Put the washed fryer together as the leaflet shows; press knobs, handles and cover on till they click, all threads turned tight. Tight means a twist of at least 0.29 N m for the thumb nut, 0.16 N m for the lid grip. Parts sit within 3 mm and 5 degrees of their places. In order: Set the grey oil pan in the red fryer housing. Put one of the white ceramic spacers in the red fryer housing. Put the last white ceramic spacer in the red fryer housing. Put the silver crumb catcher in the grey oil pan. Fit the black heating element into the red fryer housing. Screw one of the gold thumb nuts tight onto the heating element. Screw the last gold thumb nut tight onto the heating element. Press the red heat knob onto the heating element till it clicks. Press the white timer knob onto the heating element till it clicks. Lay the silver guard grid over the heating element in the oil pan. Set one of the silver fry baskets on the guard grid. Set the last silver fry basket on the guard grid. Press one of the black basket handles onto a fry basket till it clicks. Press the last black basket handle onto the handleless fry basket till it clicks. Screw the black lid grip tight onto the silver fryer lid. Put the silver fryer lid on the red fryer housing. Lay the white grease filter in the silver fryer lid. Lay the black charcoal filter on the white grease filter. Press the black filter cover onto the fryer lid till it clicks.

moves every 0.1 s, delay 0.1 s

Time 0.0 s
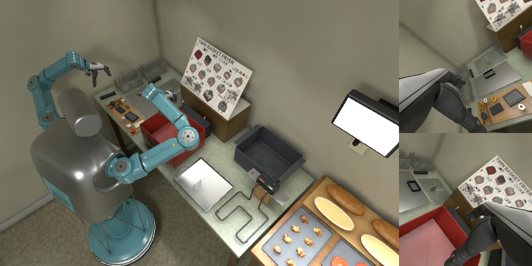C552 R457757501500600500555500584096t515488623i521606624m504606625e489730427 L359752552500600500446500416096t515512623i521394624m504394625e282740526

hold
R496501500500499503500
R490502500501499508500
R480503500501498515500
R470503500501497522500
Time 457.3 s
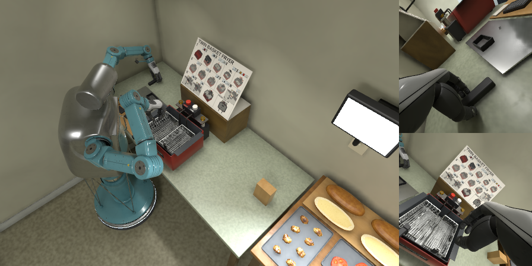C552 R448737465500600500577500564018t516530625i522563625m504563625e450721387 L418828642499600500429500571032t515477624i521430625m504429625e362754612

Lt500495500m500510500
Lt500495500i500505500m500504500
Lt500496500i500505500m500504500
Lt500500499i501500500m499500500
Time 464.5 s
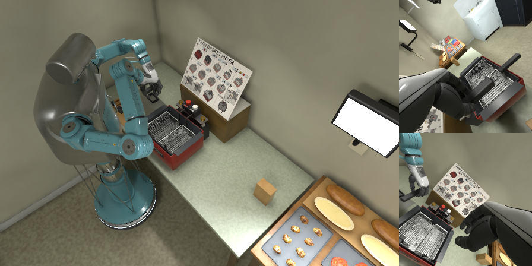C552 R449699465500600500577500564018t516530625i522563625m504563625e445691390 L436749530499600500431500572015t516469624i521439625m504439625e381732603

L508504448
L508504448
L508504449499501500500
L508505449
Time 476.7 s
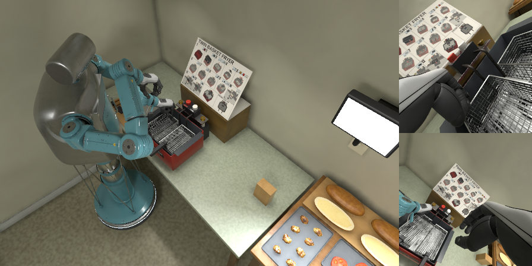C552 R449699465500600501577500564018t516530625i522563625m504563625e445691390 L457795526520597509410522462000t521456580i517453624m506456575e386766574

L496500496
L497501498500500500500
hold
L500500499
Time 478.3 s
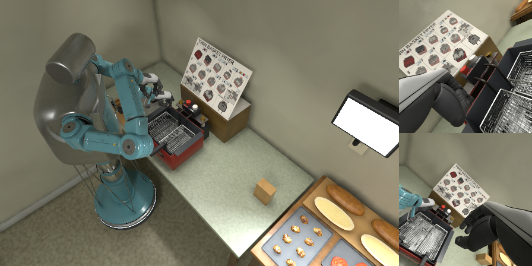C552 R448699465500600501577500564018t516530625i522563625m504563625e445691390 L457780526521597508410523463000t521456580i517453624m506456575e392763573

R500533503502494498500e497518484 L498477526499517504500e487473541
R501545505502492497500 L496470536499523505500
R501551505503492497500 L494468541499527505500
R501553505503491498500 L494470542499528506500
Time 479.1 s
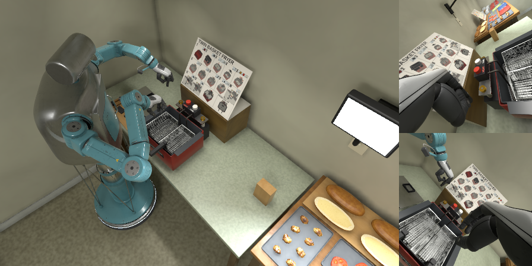C552 R450735469506600508562490578018t516530625i522563625m504563625e441716378 L453759553509600499403509524000t521456580i517453624m506456575e372733605

R502553505503491498500 L495479540502528506500
R502554505504491498500 L495484537503526505500
R502554505504492498500 L496492522502517503500
R501553505504492498500 L498498507501507501500
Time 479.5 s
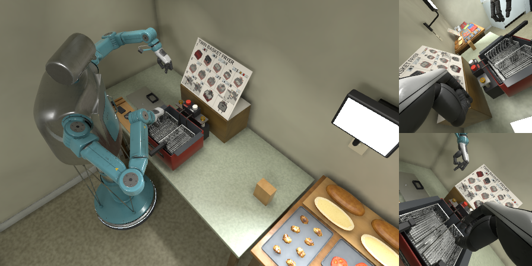C552 R450758471508599514551484585018t516530625i522563625m504563625e434730373 L451750570501600500420501559000t521456580i517453624m506456575e368725608

R501552505504492498500
R501549504503492498500
R501531502502495499500
R501511501 L500500500
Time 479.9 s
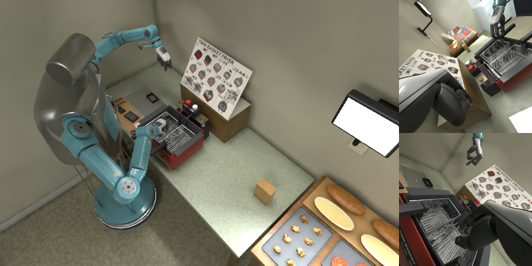C552 R451780474509598520540479589018t516530625i522563625m504563625e427741371 L450749572500600500423500564000t521456580i517453624m506456575e369724608

hold
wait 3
R500499500
hold
R500499500
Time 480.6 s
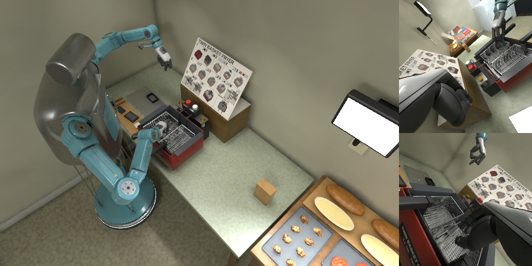C552 R451782474509597521539478590018t516530625i522563625m504563625e427742371 L450749572500600500423500564000t521456580i517453624m506456575e369724608

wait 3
Rt504502500i500505501m500501501
Rt527514496i501526501m500513505
Rt546532484i503552492m500546503
Rt545548468i504566477m500573488
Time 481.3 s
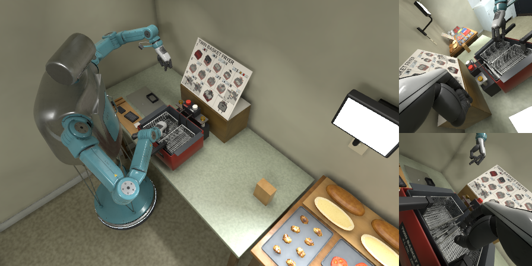C552 R451782474509597521539478589020t523533625i522571627m504566627e427742371 L450749572500600500423500564000t521456580i517453624m506456575e369724608

Rt521556457i504551475m501568479
Rt495547462i502526483
Rt489527478i501510492m501515489
Rt493509493i499499501m500502497
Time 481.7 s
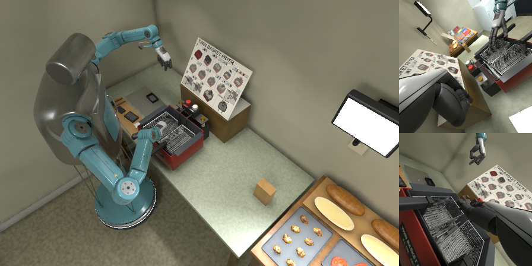C552 R451782474509597521539478589033t567592583i526637604m504643612e427742371 L450749572500600500423500564000t521456580i517453624m506456575e369724608

Rt499493506i494481515m499478513
Rt494479512i490448526m499429512
Rt483465512i492421520m501408484
Rt471456502i496433509m503425456
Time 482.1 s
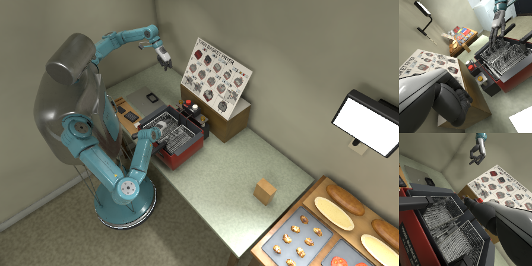C552 R451782474509597521539478589010t557595583i520619618m503619624e427742371 L450749572500600500423500564000t521456580i517453624m506456575e369724608

Rt470462494i500461499m503464456
Rt480476494
Rt490488496i501493498
Rt496497497i501493498m500500495
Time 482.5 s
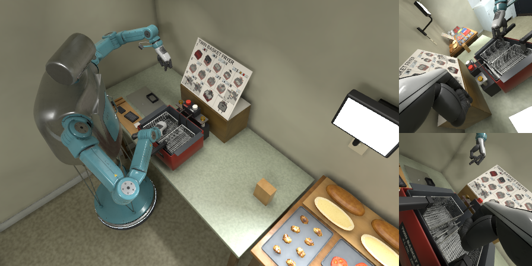C552 R451782474509597521539478590000t526549584i516555627m506544580e427742371 L450749572500600500423500564000t521456580i517453624m506456575e369724608

R500503500t497497498e501498500
R500508500
R501515499
R500523500
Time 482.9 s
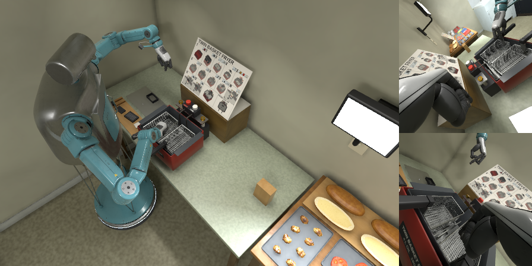C552 R451784474509597521539478590000t521545581i517548625m506544575e427742371 L450749572500600500423500564000t521456580i517453624m506456575e369724608

R500526500
R501523500500500499500
R500516500
hold
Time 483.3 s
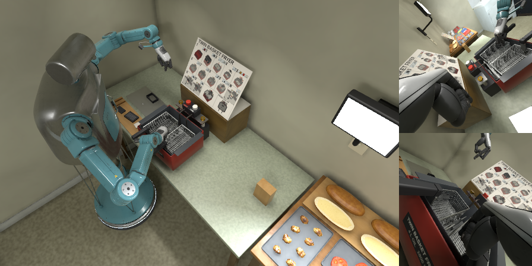C552 R451793474509597521538477590000t521544581i517548625m506544575e424746371 L450749572500600500423500564000t521456580i517453624m506456575e369724608

hold
hold
R498500502
R496500504500500501500
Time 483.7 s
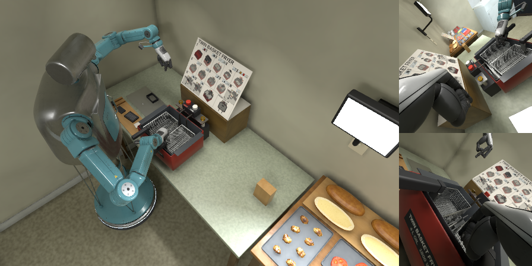C552 R451795474509597521538477590000t521544581i517548625m506544575e424747371 L450749572500600500423500564000t521456580i517453624m506456575e369724608

R497500504
R499499502
R501497499
R501494498
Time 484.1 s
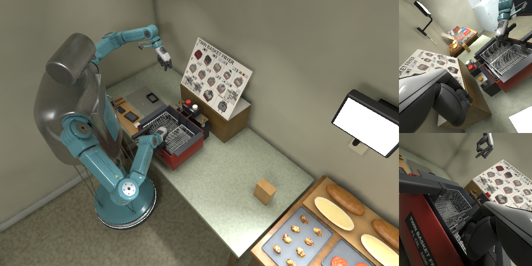C552 R450795475508597521539478590000t521544581i517548624m506544575e424747372 L450749572500600500423500564000t521456580i517453624m506456575e369724608

R501488498
R501480499
R501469500
R500464500
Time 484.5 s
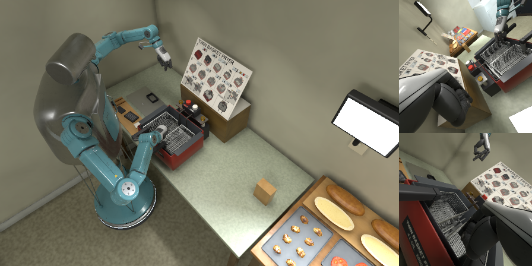C552 R451789474508597521539478590000t521544581i517548624m506544575e425745371 L450749572500600500423500564000t521456580i517453624m506456575e369724608

R500475500
hold
hold
hold
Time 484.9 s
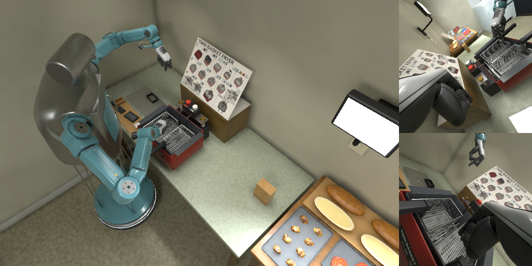C552 R451780474509597521539478590000t521544581i517548624m506544575e427741371 L450749572500600500423500564000t521456580i517453624m506456575e369724608

hold
hold
R500501500
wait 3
Lt500499502i499496501
Lt499501516i498482505m499500511
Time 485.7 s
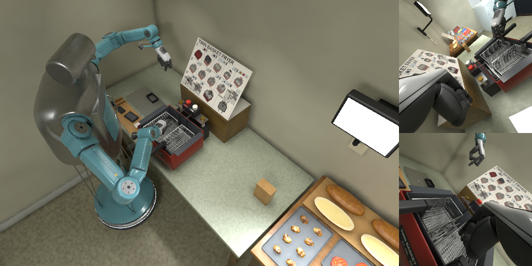C552 R451780474508597521539478590000t521544581i517548624m506544575e427741371 L450749572500600500423500564000t521456580i517453624m506456575e369724608

Lt497517537i498462504m498489532
Lt495546542i502453502m498459547
Lt495552527i503460498m499445539
Lt497541507i503471495m499454518
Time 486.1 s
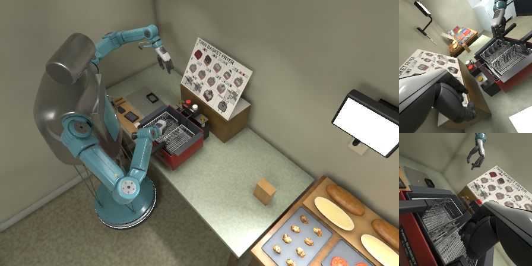C552 R451780474508597521539478590000t521544581i517548624m506544575e427741371 L450749572500600500423500564041t517482624i517416629m504435617e369724608

Lt499520497i503484496m500471502
Li503492498m500487499
hold
Lt500496501i501501500m500502500
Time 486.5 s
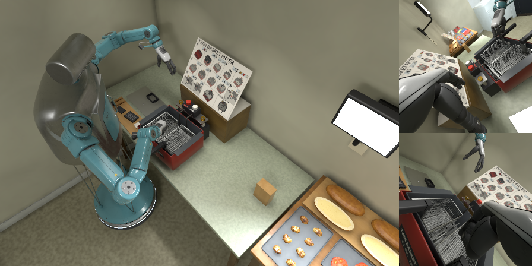C552 R451780474508597521539478590000t521544581i517548624m506544575e427741371 L450749572500600500423500564096t515512623i521395624m504395625e369724608

R501494497 L500502494t500490501i500507501m500509500
R502487493 L499504486500499500500t500488501i500512501m500512500
R505477483499501500500 L498510474500497500500t499487500i500514501m500512500
R508470471498502501500 L497517462500495500500t499489500i500512500m500512500
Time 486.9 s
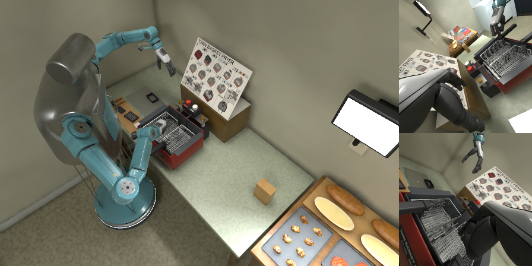C552 R451777472508598520539478589000t521544581i517548624m506544575e427739370 L450751568500600500423500563082t516501625i521404625m504404625e369725608

R510471460497502502500 L497522455499495500500t500488500i500511500m500512500
R511476454497501502500 L497525454499495500500t500487500i500511500m500512500
R513481451496501501500 L497528454500495500500t500497500i500501500m500501500
R514483450496502501500 L496529455500495500500t501483498i500510499m500505499
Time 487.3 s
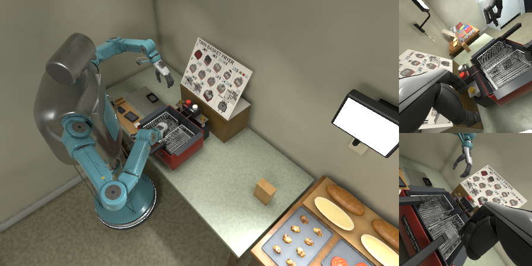C552 R456765455507598516541482589000t521544581i517548624m506544575e421727358 L449760550500600500418500557053t515487625i521418626m504419625e373731605

R514484450496502502500 L496531457500495500500t500499500i500503500m500503500
R513483450496502502500 L497533461500496500500t500498500i500505500m500505500
R513483450496502502500 L498524473499497500500t500493499i500506499m500503500
R513484450497502502500 L499510488t502474494i500517497m500508499
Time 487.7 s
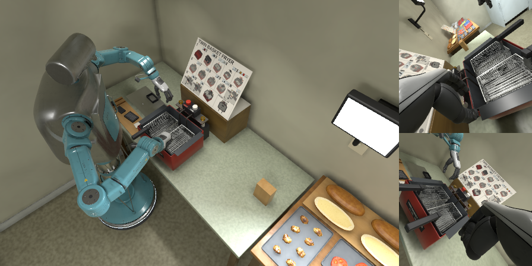C552 R461758433506599510544488589000t521544581i517548624m506544575e409716349 L447774532499600500414499552045t515482624i521423625m504422625e380742599

R513484450497502502500 L500502498t500502500i500499500m500501500
R513484450496502502500 Li500494501
R514486449496502502500
R514489448496502502500
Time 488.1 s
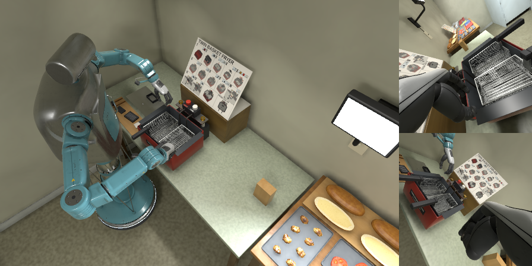C552 R466751412503600506547493588000t521544581i517548624m506544575e399710345 L447775531500600499414500551039t515479624i521425625m504424625e381744597

R514494448496502502500
R514499450496502502500
R509502464
R504502484498501501500
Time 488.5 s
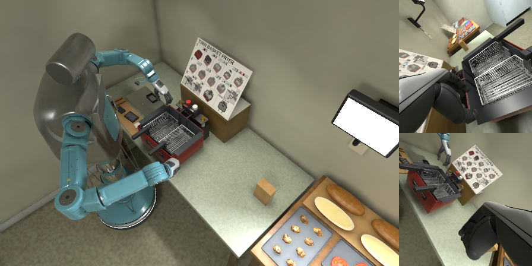C552 R472749390501600501550499587000t521544581i517548624m506544575e396708344 L447775531500600499414500551044t515483624i521424625m504424625e381744597

hold
hold
hold
hold
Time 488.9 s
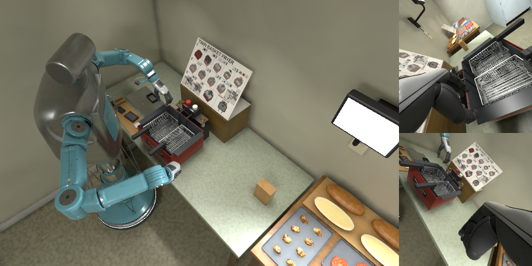C552 R472749388500600500550500586000t521544581i517548624m506544575e396708344 L447775531499600499414500551044t515483624i521424625m504424625e381744597

B500499502
B501496509
B502492522
B503487537
B504483549
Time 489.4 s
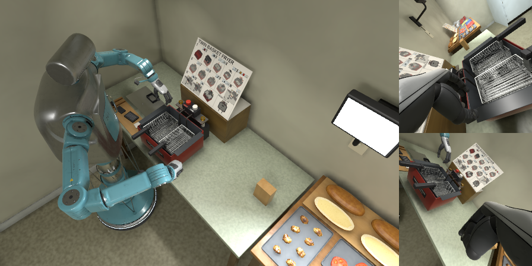C552 R476749390500600500547500588000t521544581i517548624m506544575e401708343 L446775532500600499412500548044t515483624i521424625m504424625e378744596

B505480559
B506477566
B507475571
L500500500501500500500 B507474573
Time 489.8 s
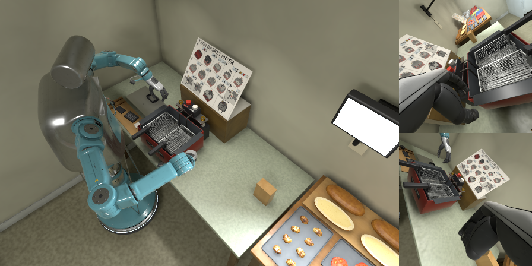C552 R492749404500600500532500595000t521544581i517548624m506544575e426708345 L438775539500600499405500533044t515483624i521424625m504424625e360744590

R500500500 B507475572
L500500500 B506477567
B505480560
B505483550
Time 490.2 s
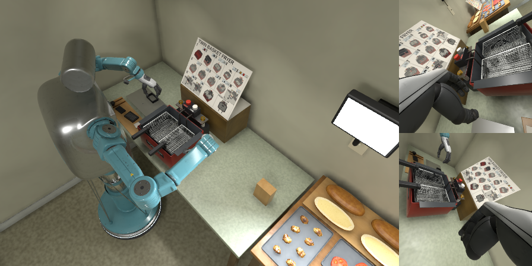C552 R509749426500600500510500599000t521544581i517548624m506544575e458708354 L428775545500600500401500511044t515483624i521424625m504424625e340744579

B504486539
B502491526
B501496512
hold
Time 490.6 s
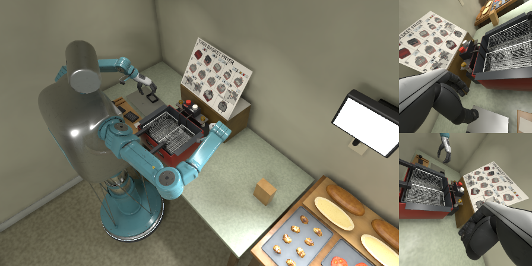C552 R517749439500600500498500600000t521544581i517548624m506544575e475708362 L421775548500600500400500499044t515483624i521424625m504424625e330744570

hold
hold
hold
hold
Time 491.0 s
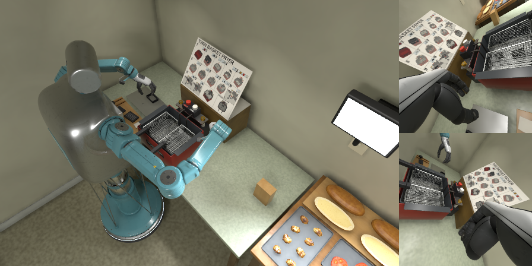C552 R517749440500600500497500600000t521544581i517548624m506544575e475708362 L421775548500600500400500498044t515483624i521424625m504424625e330744570

L492501503
L482502507500499500500
L468506513500498500500
L457510517500497500500
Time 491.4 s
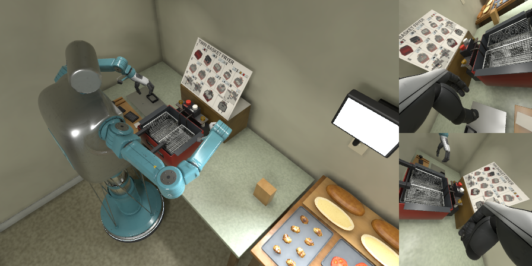C552 R517749440500600500497500600000t521544581i517548624m506544575e475708362 L416775550500600500400500497044t515483624i521423625m504424625e325743570

L452516519500497500500
L452521518500497500500
L453523518500497500500
L453524518500497500500
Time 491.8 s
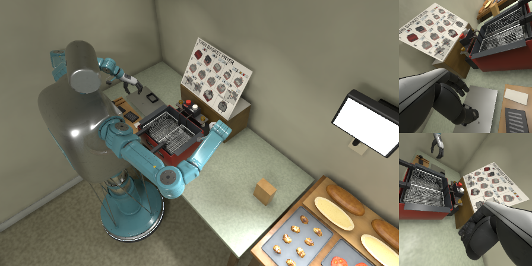C552 R517749440500600500497500600000t521544581i517548624m506544575e475708362 L396783558500600500400500493044t515483624i521423625m504424625e303727567

L453524519500497500500
L454524518500497500500
L454524518500497500500
L454525518500497500500
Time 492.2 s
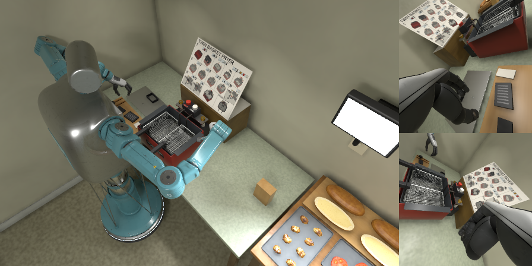C552 R517749440500600500497500600000t521544581i517548624m506544575e475708362 L376793566500600500401500489044t515483624i521423625m504424625e294705563

L455528518500497500500
L458530517500497500500
L460533515500497501500
L464532513500497501500
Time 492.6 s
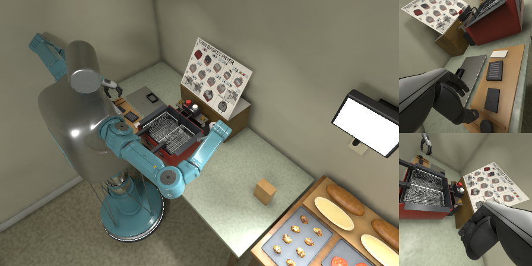C552 R517749440500600500497500600000t521544581i517548624m506544575e475708362 L357805574500600500401500484044t515483624i521423625m504424625e291700561

L478521508
L492508503
hold
hold
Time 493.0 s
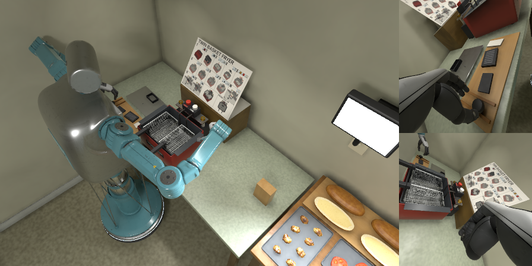C552 R517749440500600500497500600000t521544581i517548624m506544575e475708362 L349812576500600500402500482044t515483624i521423625m504424625e290704560

hold
hold
L501504501
L501509501
L501517501
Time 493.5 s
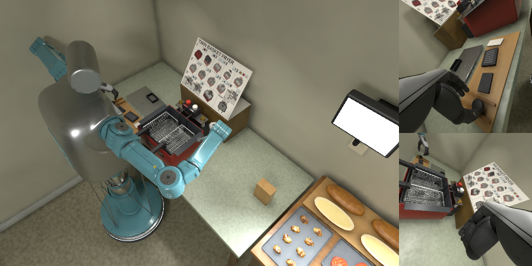C552 R517749440500600500497500600000t521544581i517548624m506544575e475708362 L349814576500600500402500482044t515483624i521423625m504424625e290705560

L500522500
L500522501
L500517501500500500500
L500509500
